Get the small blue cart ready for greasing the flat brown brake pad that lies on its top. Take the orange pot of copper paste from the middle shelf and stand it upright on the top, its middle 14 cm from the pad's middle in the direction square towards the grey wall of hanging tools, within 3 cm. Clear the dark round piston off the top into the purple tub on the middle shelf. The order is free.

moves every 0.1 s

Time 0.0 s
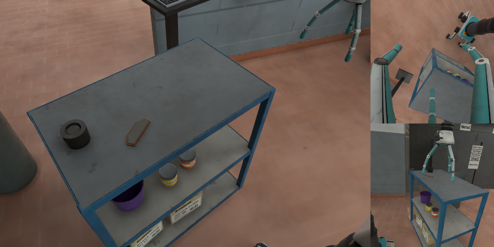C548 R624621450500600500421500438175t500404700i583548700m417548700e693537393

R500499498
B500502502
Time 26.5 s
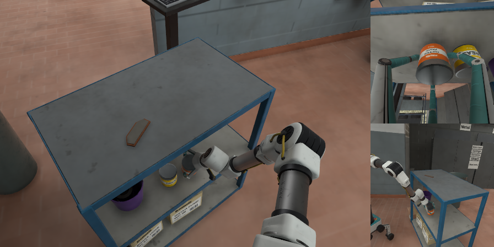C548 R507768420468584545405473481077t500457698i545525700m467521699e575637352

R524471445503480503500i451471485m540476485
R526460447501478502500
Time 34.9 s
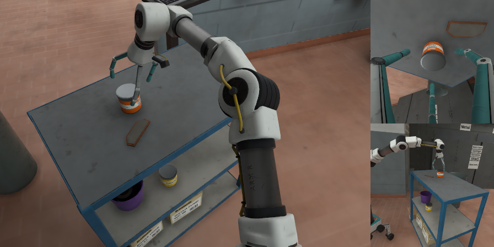C548 R453654431466593513427482434135t500427699i565537700m437536700e533589348

R520441490
R517451491
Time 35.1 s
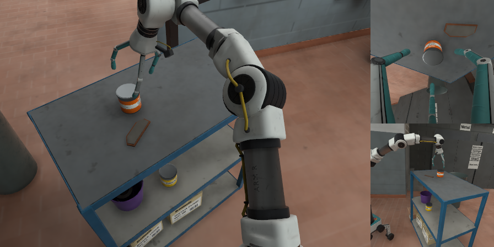C548 R456643430466593513427482434134t500427699i564537700m437537700e534586346

R511468493
R506483495
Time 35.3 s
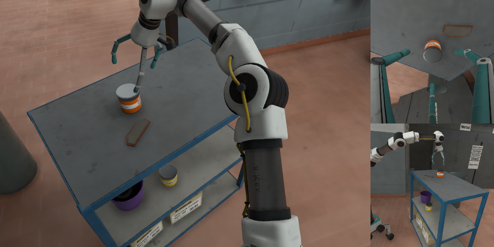C548 R458635429466593513427482434134t500427699i564537700m437537700e535584345

hold
hold
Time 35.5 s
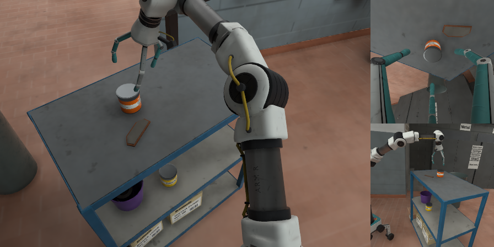C548 R459635429466593513427482434134t500427699i564537700m437537700e534583345

hold
hold
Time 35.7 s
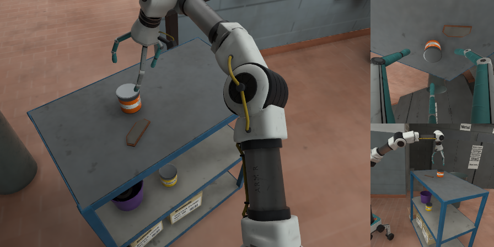C548 R459635429466593513427482434134t500427699i564537700m437537700e534583345

hold
hold
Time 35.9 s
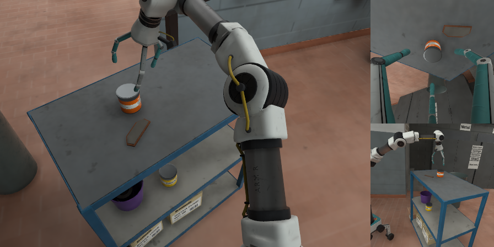C548 R459635429466593513427482434134t500427699i564537700m437537700e534583345

hold
hold
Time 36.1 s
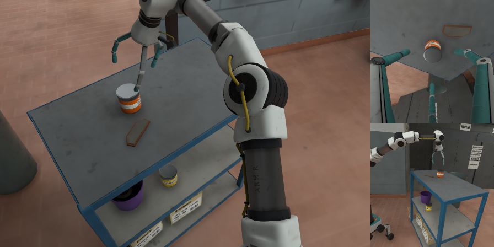C548 R459635429466593513427482434134t500427699i564537700m437537700e534583345

hold
